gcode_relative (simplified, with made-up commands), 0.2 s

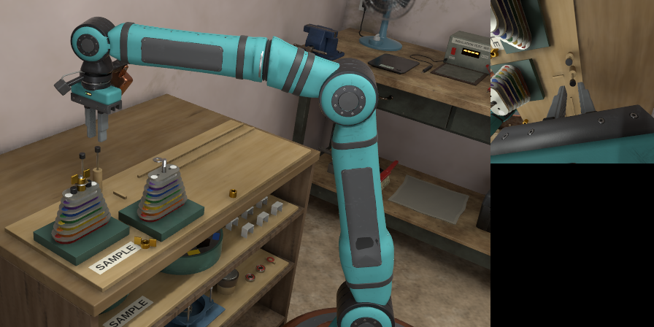R 646 384 167, 0 0 -100, 99 17 0, 22. Camera -362 1136 772, 53 -71 -47, -76 -64 10

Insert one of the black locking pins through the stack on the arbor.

G91 G1 X0.0 Y-1.0 Z-10.2
